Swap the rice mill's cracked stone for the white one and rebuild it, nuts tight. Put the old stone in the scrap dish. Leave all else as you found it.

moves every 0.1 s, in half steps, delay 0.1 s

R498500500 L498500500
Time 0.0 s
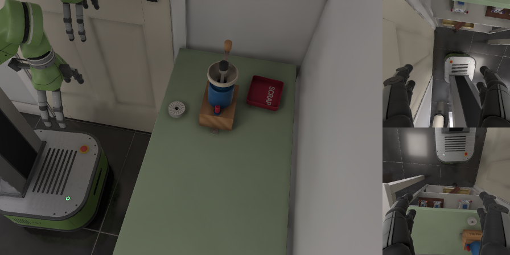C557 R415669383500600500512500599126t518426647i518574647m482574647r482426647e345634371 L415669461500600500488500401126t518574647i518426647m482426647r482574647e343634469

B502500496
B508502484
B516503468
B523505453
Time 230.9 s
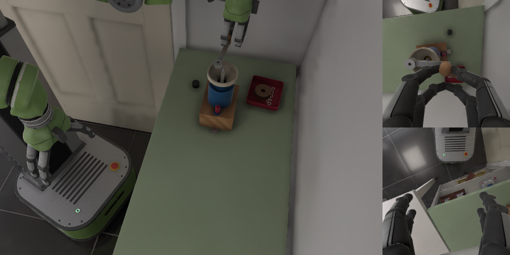C557 R423669345500600500554500584126t518426647i518574647m482574647r482426647e353635364 L529661432499600500530500595015t518514646i518483647m482495642r482504642e458626441

L498498502500494498500
hold
hold
hold
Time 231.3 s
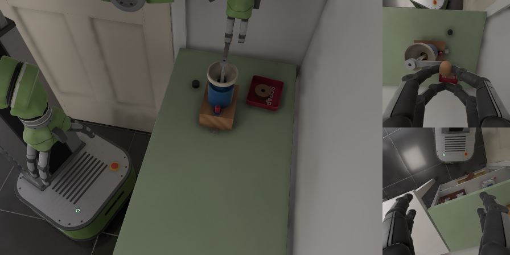C557 R423669345500600500554500584126t518426647i518574647m482574647r482426647e353635364 L530661434500600500520500598015t519514646i518483647m482495642r482504642e458626442

hold
hold
L498502504498500500500
L498508506496500500500
L498514504496500500500e500508506
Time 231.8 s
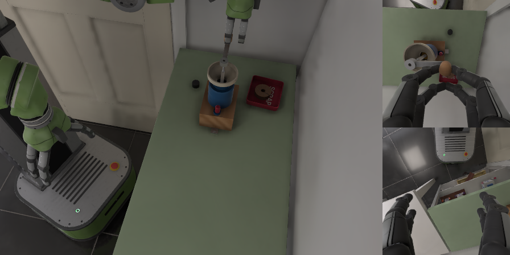C557 R423669345500600500554500584126t518426647i518574647m482574647r482426647e353635364 L530662435499600499521501598015t519514646i518483647m482495642r482504642e458627443

L498518502e498508502
L496520500e496508500
L496522500e496510500
L498520502498500500500e498508504
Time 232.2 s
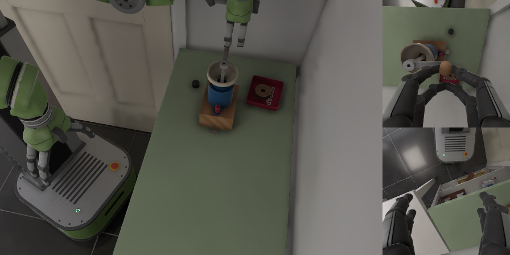C557 R423669345500600500554500584126t518426647i518574647m482574647r482426647e353635364 L530666435499600498521503598015t519514646i518483646m482495642r482504642e457629443

L498516504494500502500e500506506
L498514506490500502500
L498512506488500501500
L500504506490500502500
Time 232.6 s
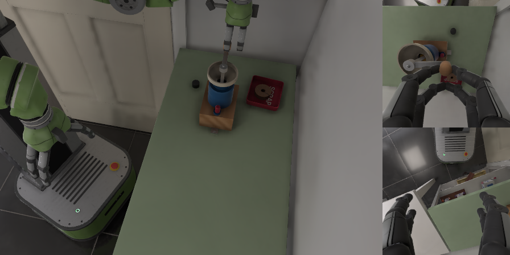C557 R423669344500600500554500584126t518426647i518574647m482574647r482426647e353635364 L530671435498600492521508598015t519514646i518483646m482495642r482504642e457630445

L498500504
hold
hold
L498498500
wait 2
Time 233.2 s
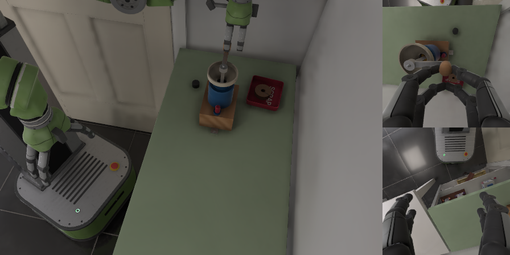C557 R422669344500600500554500584126t518426647i518574647m482574647r482426647e353635364 L530671435497599489520512597015t519514646i518483646m482495642r482504642e457631446

hold
L498498504t499468481i500548467m500535474r500465473
L498500504t500486494i500523490m500516491r500484491
Lt500501500i500501500m500499500r500501500
Li500499500m500498500r500502500
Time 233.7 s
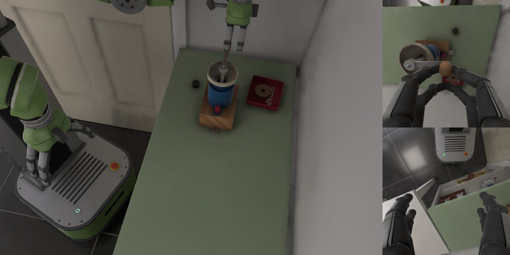C557 R423669344500600500554500584126t518426647i518574647m482574647r482426647e353635364 L530671435497599489520512597016t518514646i518482647m482494642r482504643e457631446

Lt500502500m500497500r500503500
Lt500502500i500500499m500498500r500502500
Lt500505500i500498499m500495500r500505500
Lt500507500i500495499m500488502r500514502
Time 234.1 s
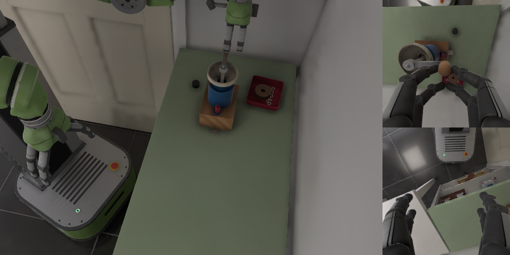C557 R423669345500600500554500584126t518426647i518574647m482574647r482426647e353635364 L530671436497599489520512597022t519517646i518478647m482491643r482507643e457631446

Li500494500m500487503r500515503
Li500497500m500489503r500512503
Lt500502501i500501501
L496494500i500502500
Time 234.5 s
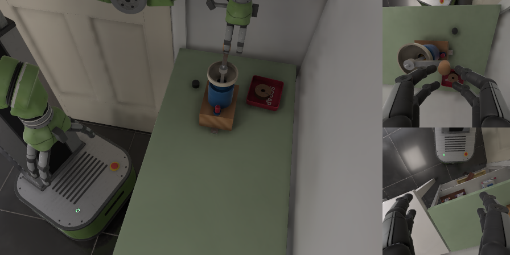C557 R423669345500600500554500584126t518426647i518574647m482574647r482426647e353635364 L530671436497599489520512597034t519523646i518473646m482479646r482521646e457631446

L498484500
L496470500500498500500t500502500i500499500m500498500r500503500
L490460506502484500500
L479456511504466500500
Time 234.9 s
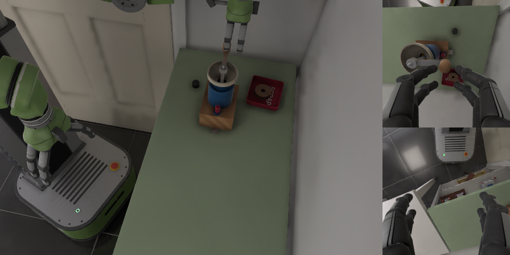C557 R423669345500600500554500584126t518426647i518574647m482574647r482426647e353635364 L530668436498599489520512597034t519525647i518475647m482476646r482524646e458629446

L467462519504442500500
L455472524506422500500
L449486528506410502500
L447500528506408504500
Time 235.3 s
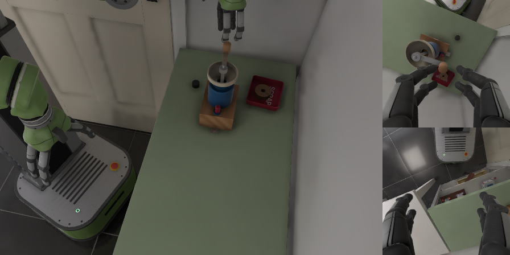C557 R423669345500600500554500584126t518426647i518574647m482574647r482426647e353635364 L524661440502600492480508598037t519526647i518474647m482474646r482526646e451628447

L445518528506408504500
L445536524506408506500
L443560523504408506500
L445578522502414506500
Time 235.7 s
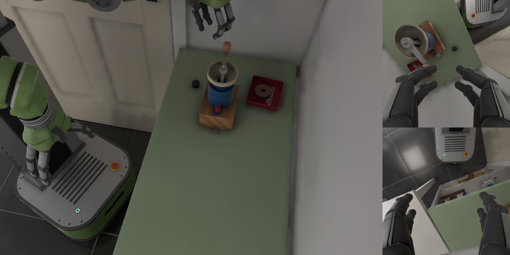C557 R422669345500600500554500584126t518426647i518574647m482574647r482426647e353635364 L512664446503600498422504562037t519526647i518474647m482474646r482526646e439632448

L453594516502432506500
L467600511502452504500
L484598505500474502500
L494590500
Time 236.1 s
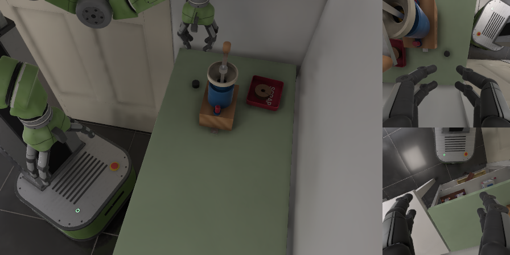C557 R422669345500600500554500584126t518426647i518574647m482574647r482426647e353635364 L503683449500600500401500515037t519526647i518474647m482474646r482526646e431648449

L496586498
L496584500
L496578500
L496568500
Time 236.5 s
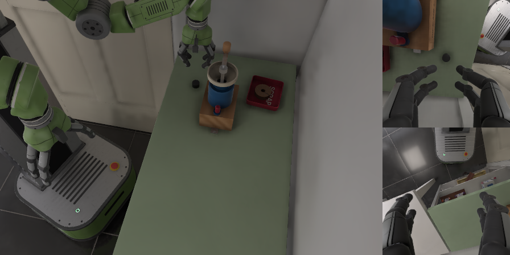C557 R423669345500600500554500584126t518426647i518574647m482574647r482426647e353635364 L502703449499600499401499512037t519526647i518474647m482474646r482526646e427656449

L496552500
L498536500
L498520500
hold
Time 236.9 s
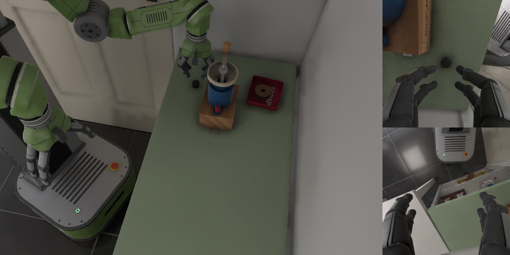C557 R423669345500600500554500584126t518426647i518574647m482574647r482426647e353635364 L502715449499600499401499512037t519526647i518474647m482474646r482526646e426658449

hold
hold
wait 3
L498506500
L498516500
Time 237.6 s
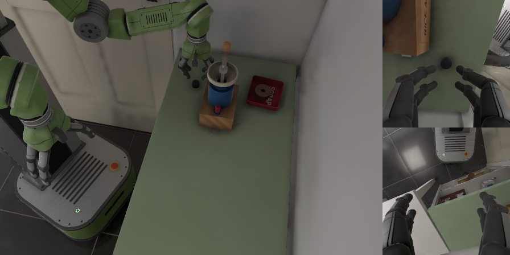C557 R423669345500600500554500584126t518426647i518574647m482574647r482426647e353635364 L502716449500600499401500512037t519526647i518474647m482474646r482526646e425659449

L498524500
L498528498502498498500
L498526498
L498520500t500497500i500503500m500502500r500498500
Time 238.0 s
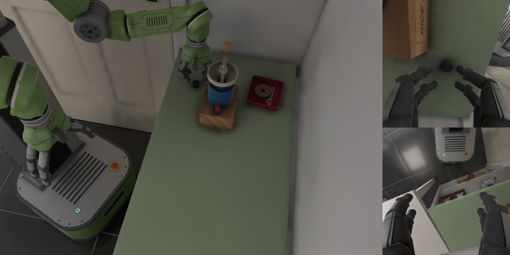C557 R423669345500600500554500584126t518426647i518574647m482574647r482426647e353635364 L502721449500600500401500511037t519526647i518474647m482474646r482526646e425659449

L498508500t500491500i500509500m500508500r500492500
Lt500487500i500512500m500511500r500489500
Lt500488500i500512500m500511500r500488500
Lt500497498i500506498m500503499r500497499
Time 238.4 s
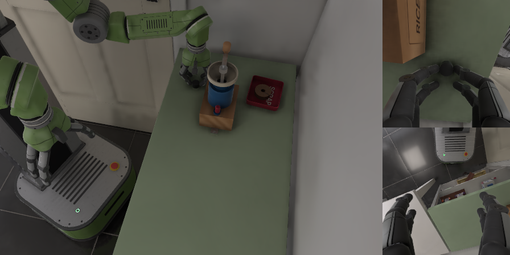C557 R423669345500600500554500584126t518426647i518574647m482574647r482426647e353635364 L502724449500600500401500511024t519519647i518479647m482480646r482520647e425659449

Lt500491495i500517492m500509495r500491495
Lt500484492i500526487m500517491r500483491
Lt500481492i500526488m500518491r500482491
Lt500479491i500527488m500514494r500486494
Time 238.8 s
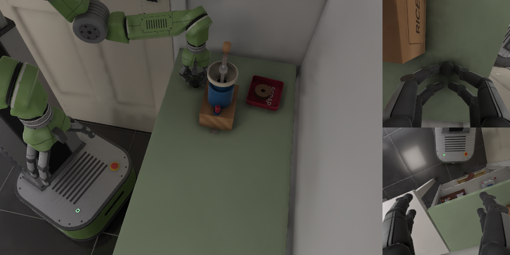C557 R423669345500600500554500584126t518426647i518574647m482574647r482426647e353635364 L502724449500600500401500511021t519519647i518482646m482492642r482508642e425659449

Lm500511495r500489495
hold
L498496500
L498486500
L498470500
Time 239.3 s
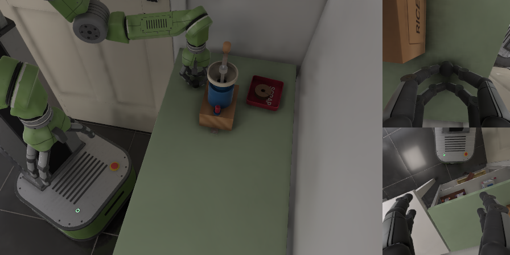C557 R423669345500600500554500584126t518426647i518574647m482574647r482426647e353635364 L502723449500600500401500511020t519518647i518482646m482495641r482506641e425659449

L498446500
L498426500
L498418500
L498416500
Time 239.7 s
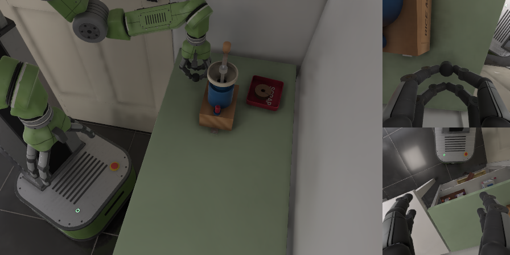C557 R423669345500600500554500584126t518426647i518574647m482574647r482426647e353635364 L502713449501600500401500511020t519518647i518482646m482495641r482506641e425658449

L500416500
L500418500
L502414496500498502500
L502414492500496502500
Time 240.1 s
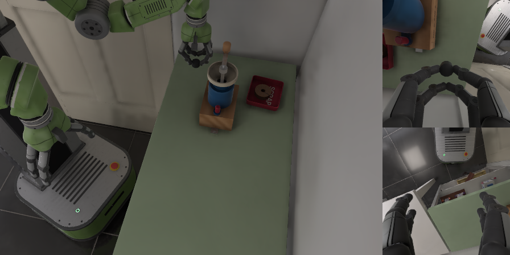C557 R423669345500600500554500584126t518426647i518574647m482574647r482426647e353635364 L502695449501600500401501511020t519518647i518482646m482495641r482506641e428655449

L509414480500492502500
L518414467500486500500
L524418455500480500500
L531426445500474500500
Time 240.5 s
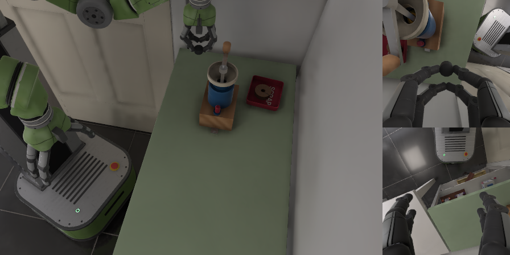C557 R423669345500600500554500584126t518426647i518574647m482574647r482426647e353635364 L504677445500600500400500505020t519518647i518482646m482495641r482506641e433643447

L537440438500470500500
L541452432500470500500
L539458430500470500500
L535464434498470498500
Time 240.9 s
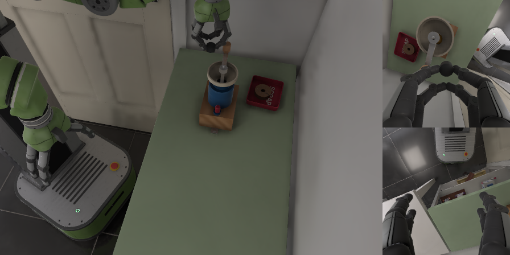C557 R423669345500600500554500584126t518426647i518574647m482574647r482426647e353635364 L512664432499600501401499484020t519518647i518482646m482495641r482506641e442629442

L526484451498478498500e531484477
L515508471498486498500e517498487
L505524486e502508494
L498528496500498498500e496516498
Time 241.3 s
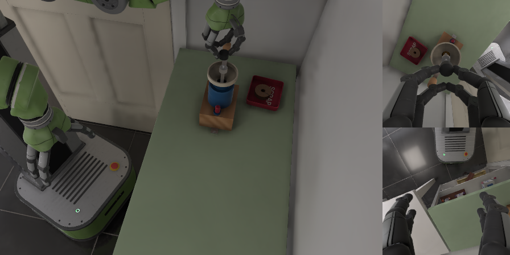C557 R423669344500600500554500584126t518426647i518574647m482574647r482426647e353635364 L519661421499600500406499467020t519518647i518482646m482495641r482506641e449624437

L498518500e498514500
Le500506500
hold
hold
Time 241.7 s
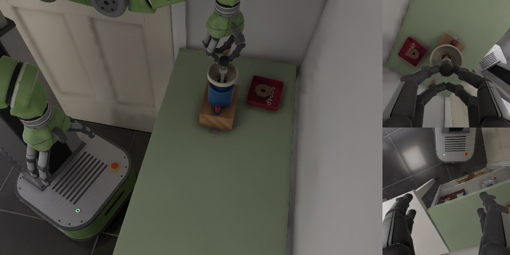C557 R422669345500600500554500584126t518426647i518574647m482574647r482426647e353635364 L519665420500600501406500466020t519518647i518482646m482495641r482506641e448627437

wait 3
L496500502
L496504502
L498508500
L498508500
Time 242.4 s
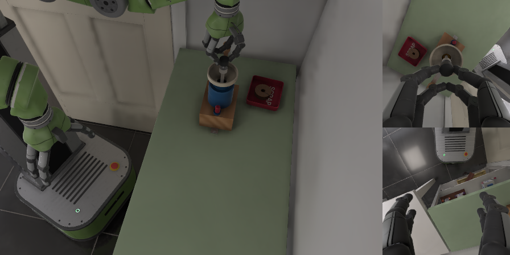C557 R423669345500600500554500584126t518426647i518574647m482574647r482426647e353635364 L519666421500600500406500466020t519518647i518482646m482495641r482506641e448627437

L498508500
L496510500
L496510500
L498508500
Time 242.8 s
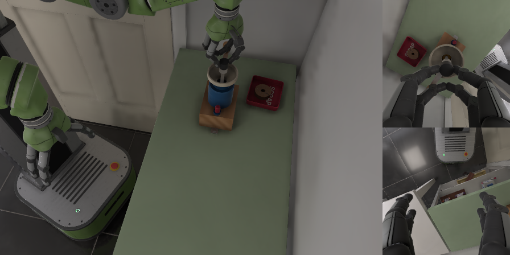C557 R423669345500600500554500584126t518426647i518574647m482574647r482426647e353635364 L519668420500600501406500466020t519518647i518482646m482495641r482506641e448629437

L498506500
hold
hold
L502502502500524502500
